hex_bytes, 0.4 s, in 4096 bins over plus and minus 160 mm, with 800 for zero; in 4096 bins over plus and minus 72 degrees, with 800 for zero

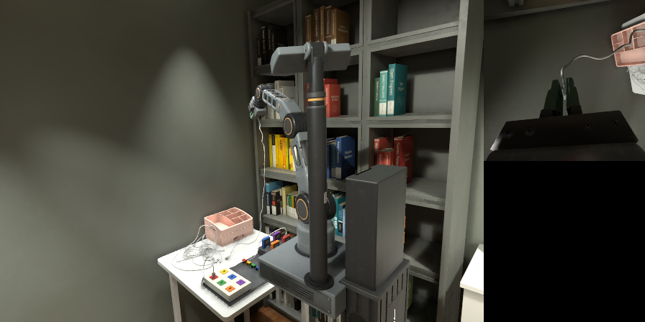R 65 31 1502, -27 57 77, 19 82 -54, 10. Base. Camera 762, -1 18 98, 100 6 0

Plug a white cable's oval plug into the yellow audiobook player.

8008BF880800800800FFF800800800
